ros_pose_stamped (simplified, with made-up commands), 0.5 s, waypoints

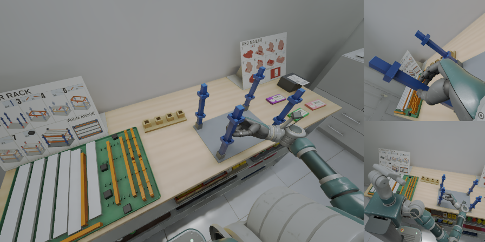R 332 -358 1041, 1 100 2, 100 -1 -5, 15, tips 16 31 124, 24 60 126, 7 61 125, -10 43 56, -22 42 51. Base. Head -26 48. Camera 121 -41 1469, 60 -29 -75, -44 -90 0
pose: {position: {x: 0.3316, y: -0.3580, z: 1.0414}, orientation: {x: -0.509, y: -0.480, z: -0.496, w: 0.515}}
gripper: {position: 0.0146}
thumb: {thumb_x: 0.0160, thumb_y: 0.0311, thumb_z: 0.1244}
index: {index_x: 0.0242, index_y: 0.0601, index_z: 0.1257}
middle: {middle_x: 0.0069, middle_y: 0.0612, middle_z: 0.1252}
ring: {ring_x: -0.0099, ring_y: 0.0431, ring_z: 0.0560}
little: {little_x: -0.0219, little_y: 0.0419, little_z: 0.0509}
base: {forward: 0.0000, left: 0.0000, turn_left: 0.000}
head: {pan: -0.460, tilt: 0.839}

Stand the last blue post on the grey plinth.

pose: {position: {x: 0.3315, y: -0.3578, z: 1.0286}, orientation: {x: -0.509, y: -0.482, z: -0.496, w: 0.513}}
gripper: {position: 0.0000}
thumb: {thumb_x: 0.0191, thumb_y: 0.0502, thumb_z: 0.1184}
index: {index_x: 0.0222, index_y: 0.0492, index_z: 0.1218}
middle: {middle_x: 0.0065, middle_y: 0.0535, middle_z: 0.1222}
ring: {ring_x: -0.0101, ring_y: 0.0425, ring_z: 0.0558}
little: {little_x: -0.0213, little_y: 0.0415, little_z: 0.0512}
base: {forward: -0.0002, left: -0.0001, turn_left: 0.000}
